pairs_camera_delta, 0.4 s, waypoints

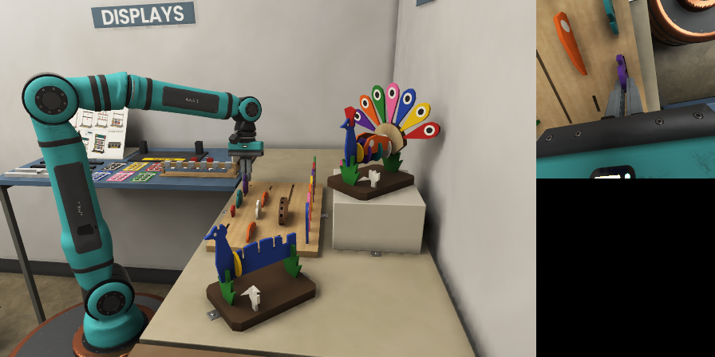R -72 -3 1258, 1 99 15, -99 -2 16, 5. Camera 1351, -4 -94 -35

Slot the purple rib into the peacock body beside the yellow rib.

position x=-1 y=-39 z=-85 rotation rx=-0.4 ry=-4.9 rz=-2.2 grip=-5
